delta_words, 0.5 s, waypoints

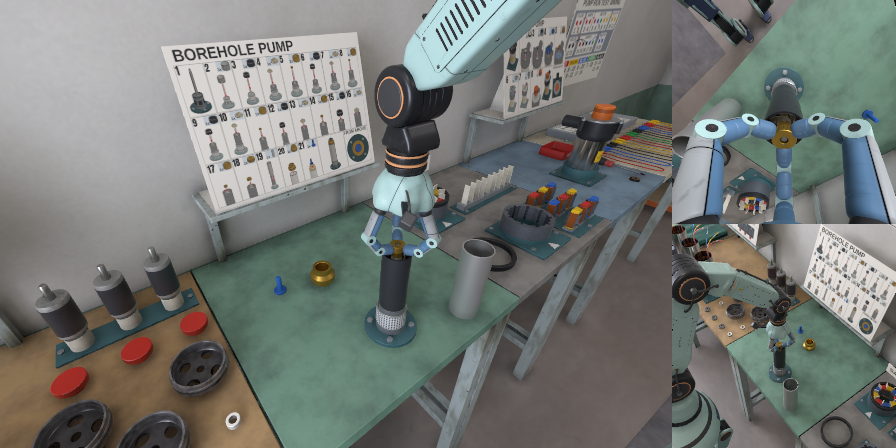R 95 342 438, 0 100 1, -81 0 59, 20, tips 0 -18 132, 16 8 132, -15 9 132. Base. Camera 1336, -2 55 84, 100 3 0

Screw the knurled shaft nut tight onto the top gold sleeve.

R away 1 cw 59 close 15t500507496i489496493m509493494 B500500500
